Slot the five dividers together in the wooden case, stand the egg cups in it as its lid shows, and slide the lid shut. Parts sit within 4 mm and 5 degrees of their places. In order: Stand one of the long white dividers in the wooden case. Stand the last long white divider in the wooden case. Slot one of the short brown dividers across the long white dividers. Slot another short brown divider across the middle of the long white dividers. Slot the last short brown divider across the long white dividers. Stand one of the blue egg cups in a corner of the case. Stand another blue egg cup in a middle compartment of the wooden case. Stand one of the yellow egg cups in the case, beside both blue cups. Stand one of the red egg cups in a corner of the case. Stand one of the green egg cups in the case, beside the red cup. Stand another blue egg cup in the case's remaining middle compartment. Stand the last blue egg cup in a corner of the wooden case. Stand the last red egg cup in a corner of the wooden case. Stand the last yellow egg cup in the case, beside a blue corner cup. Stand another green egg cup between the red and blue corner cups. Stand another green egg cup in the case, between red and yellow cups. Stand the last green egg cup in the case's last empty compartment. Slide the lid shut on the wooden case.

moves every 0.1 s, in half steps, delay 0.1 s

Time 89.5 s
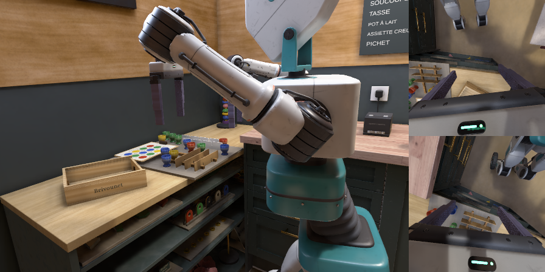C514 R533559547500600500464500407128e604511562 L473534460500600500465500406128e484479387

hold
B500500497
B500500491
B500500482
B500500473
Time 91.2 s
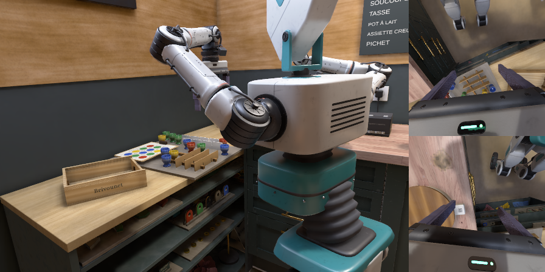C514 R608559551500600500418500442128e672511527 L510534513500600500418500442128e478479443

B500500425
B500500428
B500500432
B500500438
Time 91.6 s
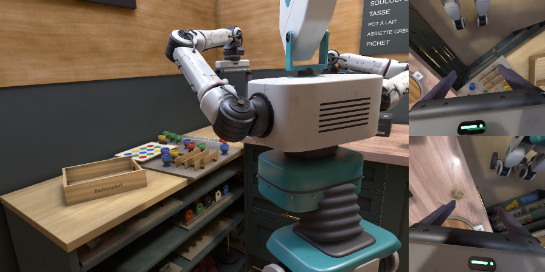C514 R636559541500600500407500463128e693511502 L531534527500600500407500462128e484479467

B500500444
B500500451
B500500458
B500500466
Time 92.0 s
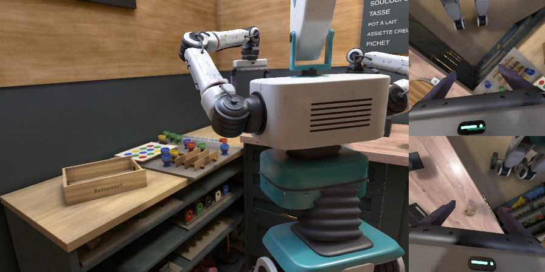C514 R654559530500600500402500479128e705511481 L549534533500600500402500478128e493479483

R498500501 B500500475
L497500500 B500500484
R498500501 B500500493
hold
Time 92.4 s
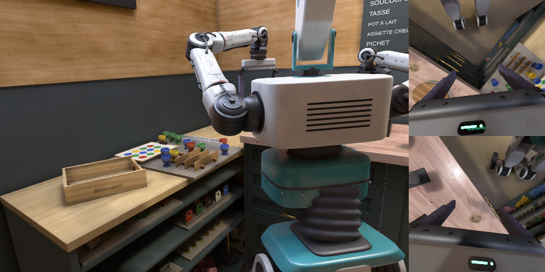C514 R661559524500600500401500486128e709511470 L556534535500600500401500485128e497479489

hold
hold
hold
B502500501
B509500505
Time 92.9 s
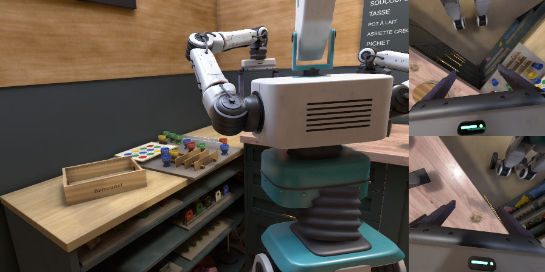C514 R661559524500600500401500485128e709511470 L556534535500600500401500485128e497479489

B520500510
B532500516
B543501521
B551502526
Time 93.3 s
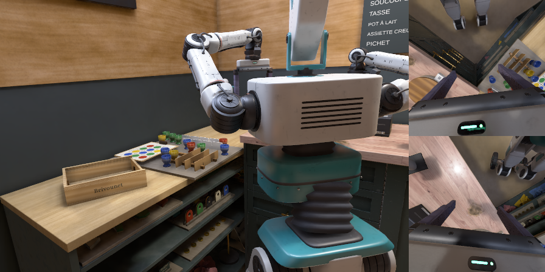C514 R655559538500600500402500482128e706511482 L550534544500600500402500481128e494479495

R497500503 B557502529
B561501531
L498500501 B563501532
B563502532
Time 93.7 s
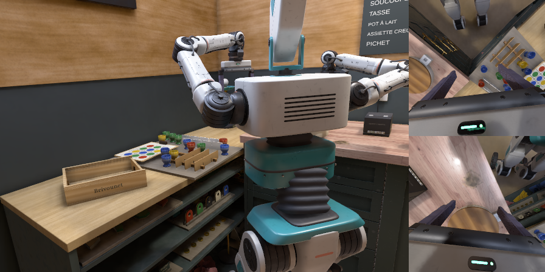C514 R640559570500600500404500473128e696511518 L534534567500600500404500472128e484479512

B560502531
L499500498 B554502528
R502500499 B547501524
B538501519
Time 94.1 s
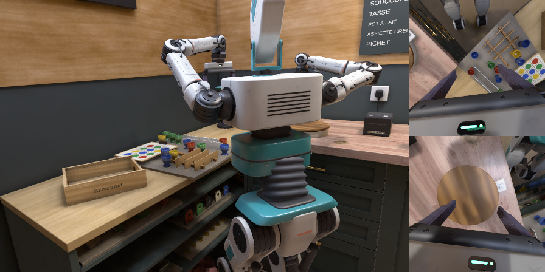C514 R621559601500600500407500464128e681511555 L516534588500600500407500464128e471479529

B527500514
L503498497 B516500508
hold
hold
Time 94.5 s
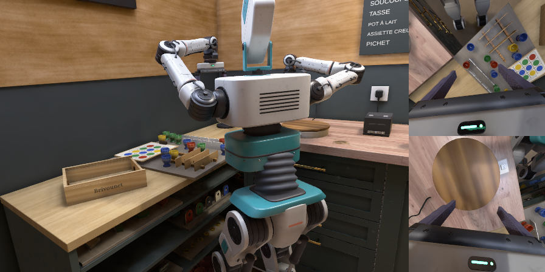C514 R613559613500600500408500460128e673511573 L509534596500600500408500460128e464479537

hold
hold
hold
L495516509500494500460
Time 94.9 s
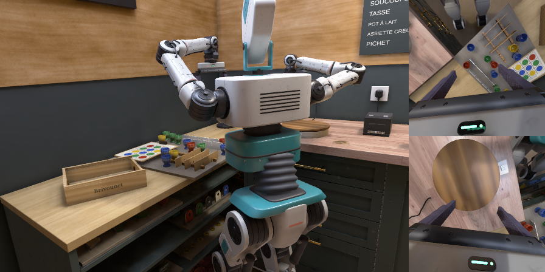C514 R613559613500600500408500461128e673511572 L509534596500600500408500460128e464479537

L488536517500486500460
L482560528500478500460
L475578539500472500460
L472588541500468500460
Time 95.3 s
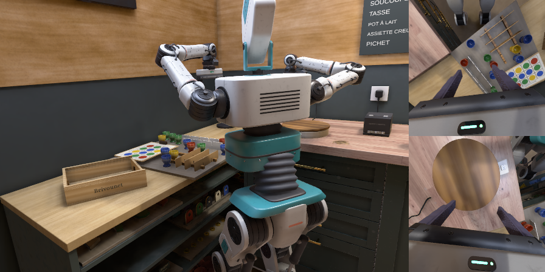C514 R613559613500600500408500461128e673511572 L506544601500600500414500449088e463483539

L473590543500468500460e498536523
L475590542500470500460e501536523
L475590539501470502460e499542524
L477590538503468500478e501542523
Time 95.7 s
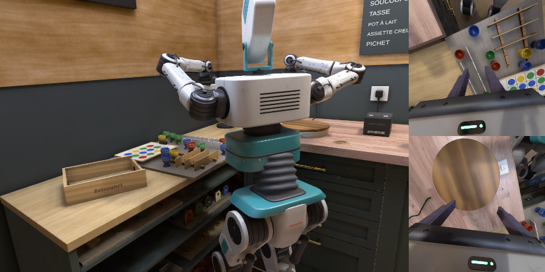C514 R613559613500600500408500461128e673511572 L500564610500600499429499430048e463491545

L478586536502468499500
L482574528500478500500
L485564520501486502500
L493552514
